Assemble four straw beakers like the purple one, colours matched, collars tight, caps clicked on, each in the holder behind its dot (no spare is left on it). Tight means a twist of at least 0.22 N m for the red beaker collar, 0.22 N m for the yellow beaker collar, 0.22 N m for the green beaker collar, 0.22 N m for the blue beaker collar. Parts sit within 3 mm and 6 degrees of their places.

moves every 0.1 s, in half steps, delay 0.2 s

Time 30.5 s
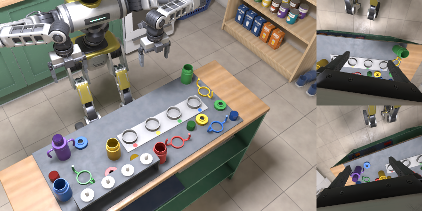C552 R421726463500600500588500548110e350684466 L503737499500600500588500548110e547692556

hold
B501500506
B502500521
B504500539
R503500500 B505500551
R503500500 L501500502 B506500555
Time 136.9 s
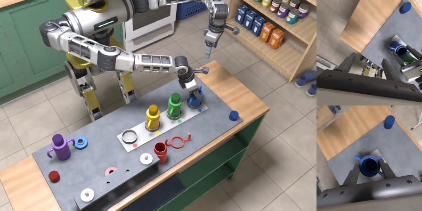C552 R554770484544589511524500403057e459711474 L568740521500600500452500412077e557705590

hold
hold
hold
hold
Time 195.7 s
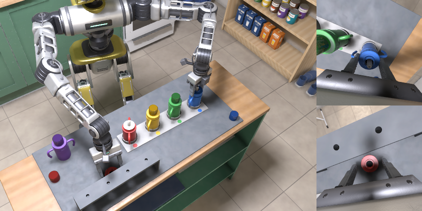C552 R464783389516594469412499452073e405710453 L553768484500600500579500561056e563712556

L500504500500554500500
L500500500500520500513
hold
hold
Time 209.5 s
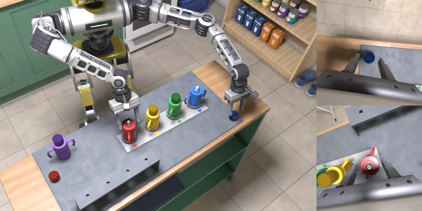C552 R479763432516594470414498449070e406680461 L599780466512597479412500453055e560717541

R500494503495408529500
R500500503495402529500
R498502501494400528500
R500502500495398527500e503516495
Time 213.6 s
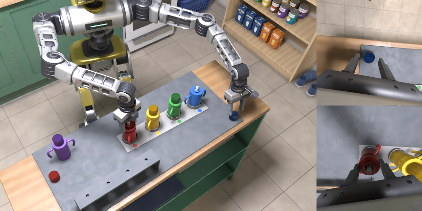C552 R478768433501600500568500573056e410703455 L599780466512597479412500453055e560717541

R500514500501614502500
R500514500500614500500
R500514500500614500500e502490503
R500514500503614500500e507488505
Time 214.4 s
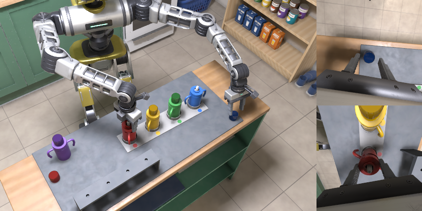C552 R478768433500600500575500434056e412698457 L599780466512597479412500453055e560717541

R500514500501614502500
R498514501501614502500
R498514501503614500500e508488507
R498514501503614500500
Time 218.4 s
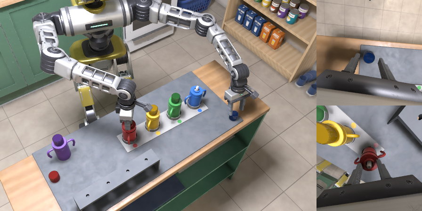C552 R478763433500600500506500400043e411699456 L599780466512597479412500453055e560717541

R500500500500390500500
R500502500500406500500
R500504500500428500500e503500500
R500512500500458500500
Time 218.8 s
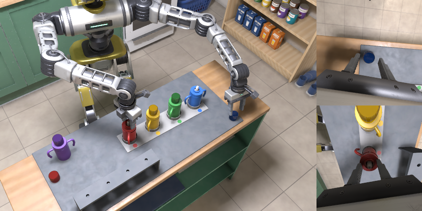C552 R478763433500600500579500439043e410702455 L599780466512597479412500453055e560717541

R500522500
R500522500
R500528500
hold
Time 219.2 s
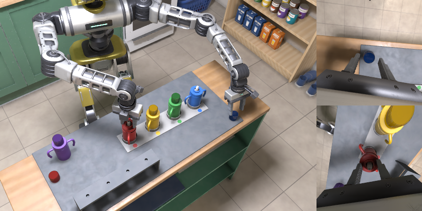C552 R478765433500600500595500469043e410702455 L599780466512597479412500453055e560717541

hold
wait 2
L502504496
hold
hold
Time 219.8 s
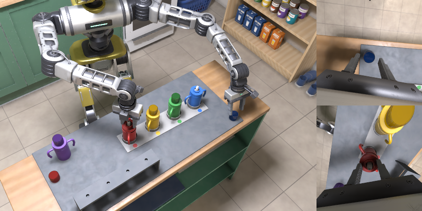C552 R478765433500600500595500469043e410702456 L599780466512597479412500453055e560717541

hold
R500530500500530500500
R500532500500564500500
R500534500503590500500
R500538500503606500500
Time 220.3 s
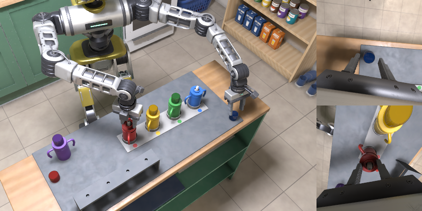C552 R478765433500600499592500461043e410702456 L599780466512597479412500453055e560718541

R500542500500612500500
R500544500501614502500
R499548498503616500500
R498550501501616502500
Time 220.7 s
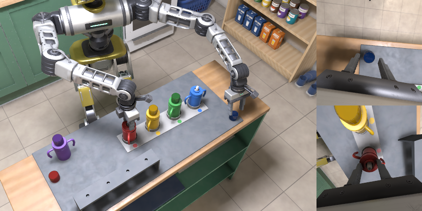C552 R479765433501600499542499409043e411701456 L599780466512597479412500453055e560717541

R498552501501614502500e506506501
R498552501504614502500e507504502
R498554501504614502500
R498552501504614502500
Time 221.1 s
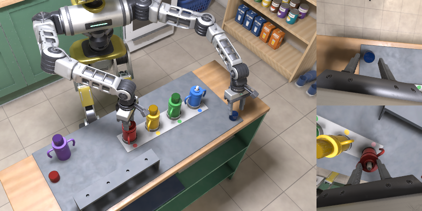C552 R479765433501600499458500409043e411699456 L599780466512597479412500453055e560718541

R498552501504614502500
R498552501504614502500
R498552501504614499500
R498552501504616499500
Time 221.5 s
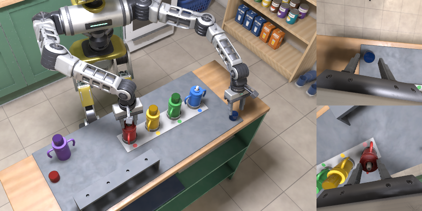C552 R479765433501600499404500473043e412696458 L599780466512597479412500453055e560718541

R498552501503616500500
R498552501503614500500
R498552501503610500500
R498552501503606500500
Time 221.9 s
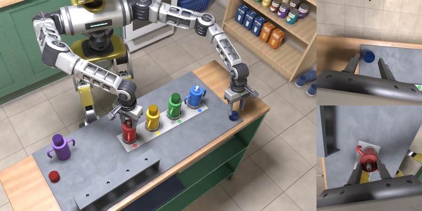C552 R479765433500600499417501555043e413694459 L599780466512597479412500453055e560718541

R498552501503590500500
R500552503501572502500e508506504
R498552504501546502500e511508501
R498552501501524502500
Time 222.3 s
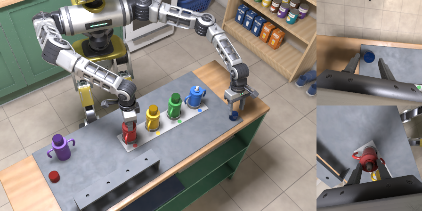C552 R479765433501600500478500597043e414692460 L599780466512597479412500453055e560718541

R498552501501512502500
hold
hold
hold
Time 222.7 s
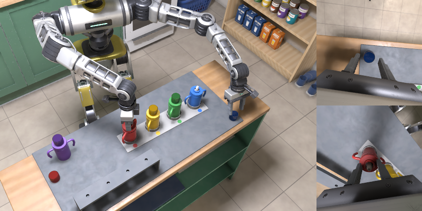C552 R479765433501600499499501600043e415690461 L599780466512597479412500453055e560718541

hold
L503508495
hold
L502506493
hold
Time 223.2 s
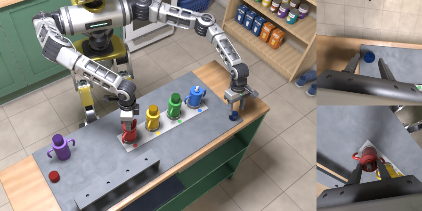C552 R479765433501600499500501600043e415690461 L599780466512597479412500453055e560718541

hold
R497536500 L501514494500498500500
R497522500 L502526493
R498502501 L502538496
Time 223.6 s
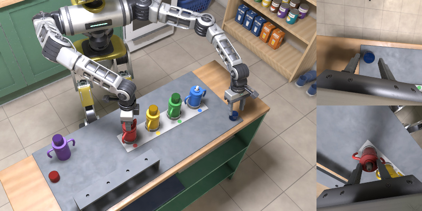C552 R479765433501600499500501600043e415690461 L599781466512597479412500452055e560718540

R498480501 L500540497
R499452498 L500530500
R495438497500498500500 L500514500498500501460
R475458484500488500500 L500506500498500501460
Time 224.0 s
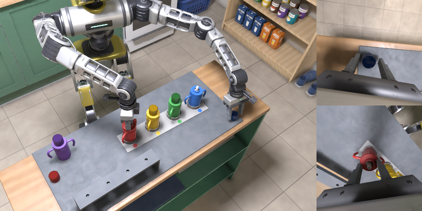C552 R478762433500600500500500600043e415689461 L599788465512597479412500452055e559720539

R450484466498476501500 L499502498500500500460
R419498446496460501500 L499502498500500500490
R398502432494448502500 L500502500500500500490
R389502427494444505500 L500502500500500500490
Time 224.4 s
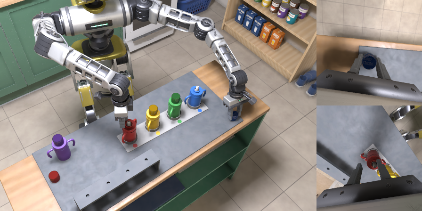C552 R471754428500600499487501599043e409684460 L599789465511597479412500452038e559721539

R388502425494442505511 L500498500
R387502424495442507500 L500482500
R387502424495442507500 L497460502500498500500
R387504424495442507500 L483432508500488500500
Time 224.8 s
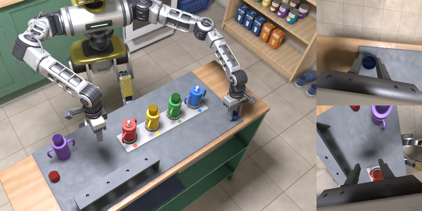C552 R446754411499600494446504584054e391685456 L599789465511597479412500452038e559721539

R388510425495442507500 L464408516500474500500
R397530431495446507500 L434402526500456500500
R406550436496452508500 L412406537501442502500
R425574450496462508500 L397412543501432502500
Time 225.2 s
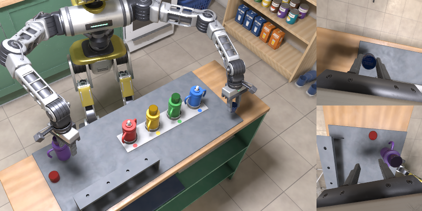C552 R422756394498599490416503554054e377690454 L593772467515597480420500440038e561715545

R447592465497472505500 L388420548501424502500
R471588479497484502500 L386442549501422502500
R491570492498494501500 L392472547502426503500e497482490
R502544499 L416492536502444503500
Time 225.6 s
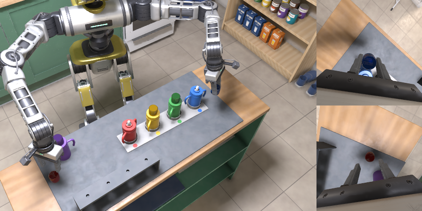C552 R407773384496599488405500530054e373701452 L570753477523597489461499408038e563709554

R503520500 L449502522503466500500
R502506499 L473512511501484502500
L490522503501494502500
L497520500
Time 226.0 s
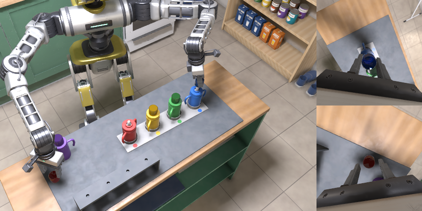C552 R406781384496599487404500529054e374706451 L554751483525597499496499400038e562707553

L499510498
hold
hold
hold
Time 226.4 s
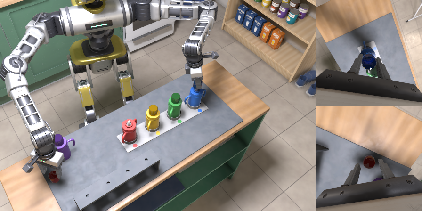C552 R407781384496599487404500529054e374707451 L554754483524597499498500400038e562708552

hold
L501500502
L500496503
L498496504
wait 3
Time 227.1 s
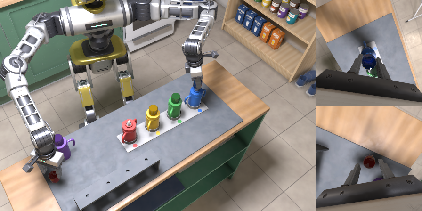C552 R407781384496599487404500529054e374707451 L553754484524597499498500400038e562707553

R500510500 L500510500499500493500
R501522502 L498520501499500483500
R501532502 L496524501500500474500
R500538500500498500500 L496522501498500471500
R500528500 L497518502498502478500
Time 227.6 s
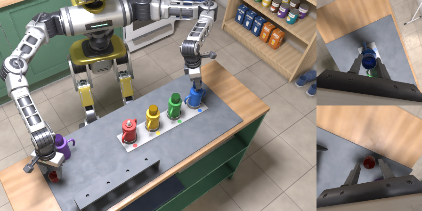C552 R407783384496599487404500529054e374708451 L553756484530595499498500400038e562708552

R501514502499500498460 L498512501500500487500
R500504500499500498460 L504506499501500494500
R499502498500500500460 L509504498499500498500
R500500500 L509502498487502503500
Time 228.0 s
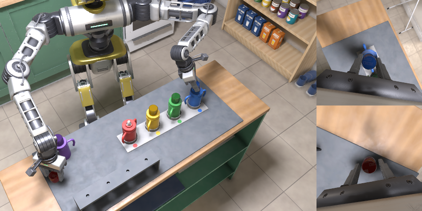C552 R407789384496599486404500528054e375711450 L553760484545589499498500400038e562709549

L505502496479502509500
R500498500500500500462 L502504496495500522500
R500496500 L500506497513500533500
R500482500 L499506498515502529500
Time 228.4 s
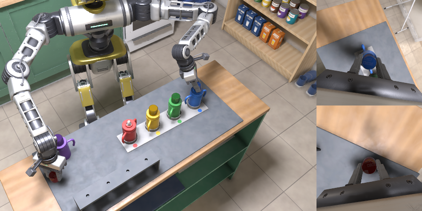C552 R407789384496599486404500528038e375711450 L554760484543590491497491400038e563710553

R501460502 L498508501509500518500
R516428510 L500512503
R536404523 L500518503501500502500
R566392545 L500524503
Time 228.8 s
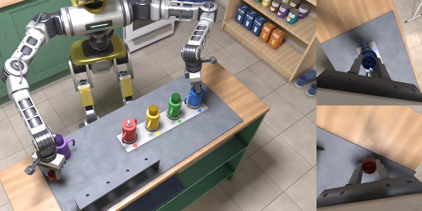C552 R407786384496599486404500528038e374709451 L554762483526597498497499400038e563710553

R592396562 L498528501
R607422568 L498530501
R614452573 L498528501
R615474575 L498516501
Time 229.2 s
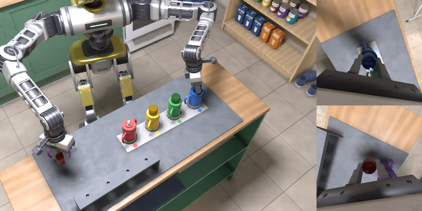C552 R420762394497599486404501528038e374695453 L554762484525597499498499400038e563710553

R614486573 L498504501502498503500
R614492573e575480507 L498498501502486503500
R612490575 L500496503500472503500
R612490575 L500496503498456501500
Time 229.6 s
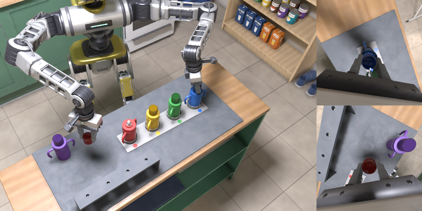C552 R445755410496599486404500528038e385688454 L554762484524597499499500400038e563710553

R608492573 L497498502500444503500e496492482
R588494560 L497498502501440502500
R566494545 L497498502500442500500
R537500524 L497500502499454498500
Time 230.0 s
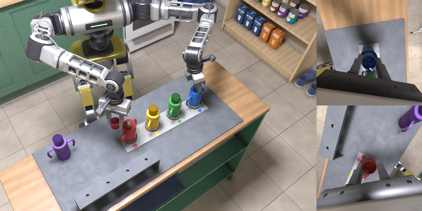C552 R469753427496599486404500528038e404686458 L554762485522597507530500405038e562709550

R513506507 L498500501500468500500
R502508499 L499502498500482500500
R500510500 L499504498
L500504500500500500500
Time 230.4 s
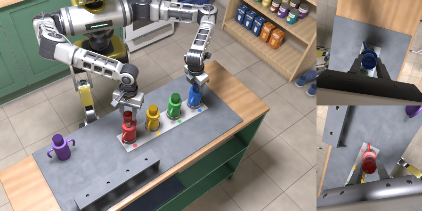C552 R478753434496599486404500528038e412687461 L554762485519597514561500421038e562709547

L500502500501502502514
hold
L501502502500500500500
hold
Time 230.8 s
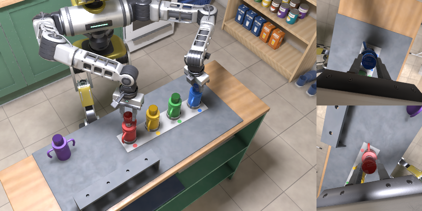C552 R478754434497599486404501528038e412687460 L553762485519597515563500422052e561709546

L500500500
hold
L500496500
L500482500
L500464500
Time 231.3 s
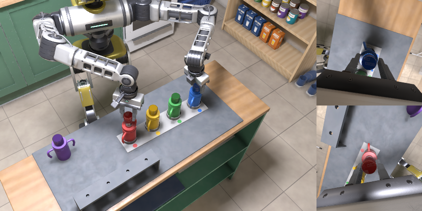C552 R478754434497599486404501528038e412687460 L553762485519597515563500422052e562710546

L496446498500508503500
L488438494499518508500
L472446487498540517500
L455456482497564522500
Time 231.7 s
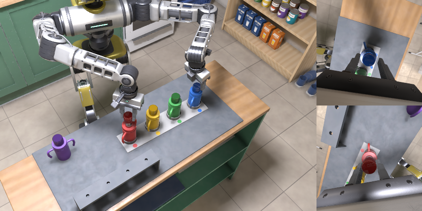C552 R478754434497599486404501528038e412687460 L553755485518597515561500421052e561707546

L448458480493576523500e498484497
L450460478490576523500
L462472484492558516500
R500502500 L477484490495534509500
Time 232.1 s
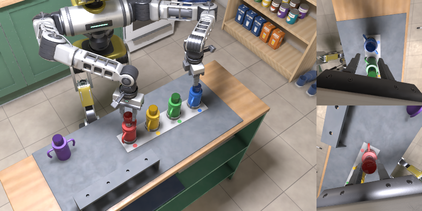C552 R478754433497599486404501528038e412687460 L545744481508600506522504403052e561704546

L490492497497514505500
L497498500
L500500500500500500500
hold
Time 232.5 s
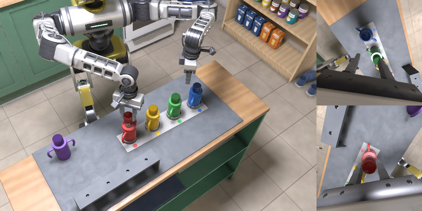C552 R478754434497599486404501528038e412687460 L539740479500600500492500400052e561703545

R500502500
R502508499492500503500
R503516500482500506500
R504520502476500509500
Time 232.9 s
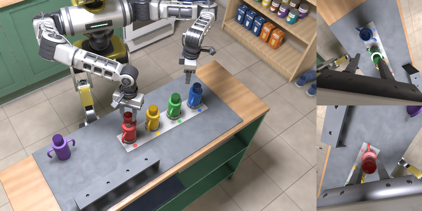C552 R478754434497599486404501528038e412687460 L539740479500600500492500400052e561703545

R504522505473500508500
R502518503479500506500
R500514500487500503500
R498508497494500502500
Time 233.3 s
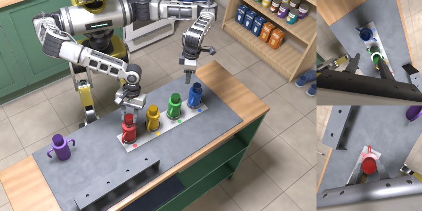C552 R479758434492596473404500528038e416685463 L539740479500600500492500400052e561703545

R497502492
R495500494506502511500
R495500497514504517500
R497504500524502501500
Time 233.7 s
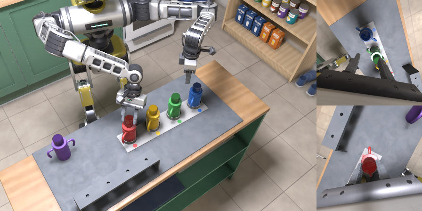C552 R479760433490593465404500528038e417685464 L539740479500600500492500400052e561703545

R497506500528500481500
R498506497523500477500
R502508499515500483500 L500500500
R504512502
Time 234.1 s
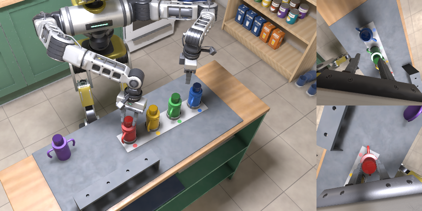C552 R478761433489597480404495529038e416690462 L539740479500600500492500400052e561703545

R501516502
R501522502
R501526502
R501526502
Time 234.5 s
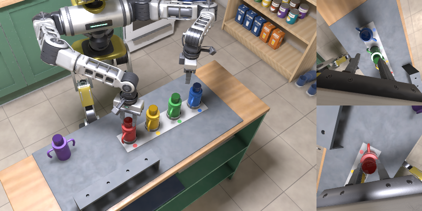C552 R478762433496599486404500529038e413691459 L539739479500600500492500400052e561703545

R500524500
R501512502
R501500502503498500500
R501494502503490500500
R498492501500484500500
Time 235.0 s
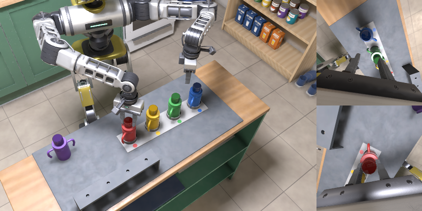C552 R478762433496599486404500529038e413691459 L539740479500600500492500400052e561703545

R498496501500488500500
R500502500
R500504500
R500502500500500500514
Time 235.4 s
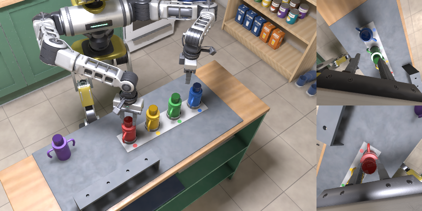C552 R478761433497599487402500521038e412691459 L539739479500600500492500400052e561703545

hold
hold
hold
hold
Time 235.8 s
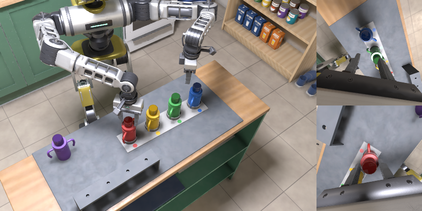C552 R478762433497599487402500520052e412691459 L539740479500600500492500400052e561703545

hold
R500498500
R500482500
R501462502
R497442510
R493432521
R483430544e474444515
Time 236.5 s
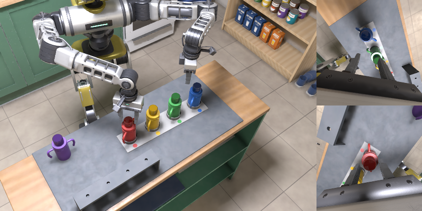C552 R478758433497599487402500520052e412689459 L539740479500600500492500400052e561703545

R475434565
R476444567
R484458554
R489478529
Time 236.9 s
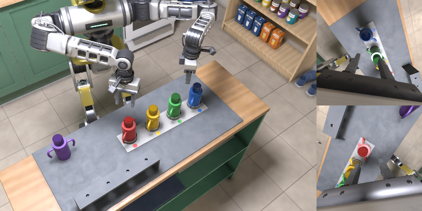C552 R474741444498599486402500520052e406678462 L539740479500600500492500400052e561703545

R497494510
hold
hold
hold
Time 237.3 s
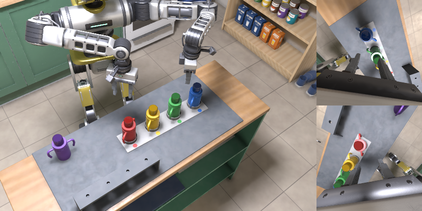C552 R472737450497599487402500520052e403673464 L539740479500600500492500400052e561703545

hold
hold
hold
hold
